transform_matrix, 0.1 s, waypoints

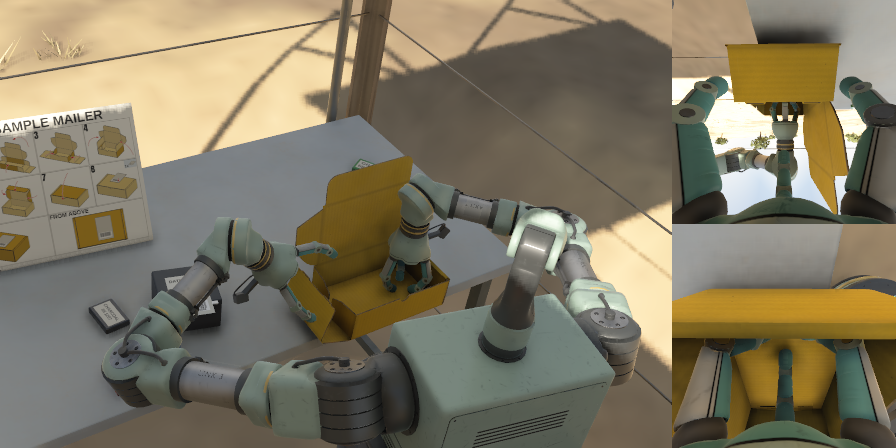R 557 -152 16, 1 0 -100, -95 30 -1, 30, tips 0 -22 145, 21 13 145, -18 13 145. L 497 100 127, 16 -70 -70, 77 53 -35, 133, tips 0 74 146, 64 -37 146, -64 -37 146. Base. Camera -679 630 1291, 71 -35 -62, -35 -93 12
right matrix: -0.301 -0.954 0.009 0.557 -0.954 0.301 0.000 -0.152 -0.003 -0.008 -1.000 0.016; gripper: 0.030; thumb: 0.000 -0.022 0.145; index: 0.021 0.013 0.145; middle: -0.018 0.013 0.145
left matrix: -0.612 0.774 0.161 0.497 0.482 0.527 -0.700 0.100 -0.627 -0.350 -0.696 0.127; gripper: 0.133; thumb: 0.000 0.074 0.146; index: 0.064 -0.037 0.146; middle: -0.064 -0.037 0.146
base: 0.000 0.000 0.000

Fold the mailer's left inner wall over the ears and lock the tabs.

right matrix: -0.299 -0.954 0.004 0.557 -0.954 0.299 0.000 -0.152 -0.001 -0.004 -1.000 -0.005; gripper: 0.033; thumb: 0.000 -0.024 0.147; index: 0.022 0.013 0.147; middle: -0.021 0.013 0.146
left matrix: -0.615 0.772 0.160 0.499 0.482 0.528 -0.699 0.101 -0.624 -0.353 -0.697 0.126; thumb: 0.000 0.074 0.147; index: 0.065 -0.037 0.147; middle: -0.064 -0.037 0.147
base: 0.000 0.000 0.001
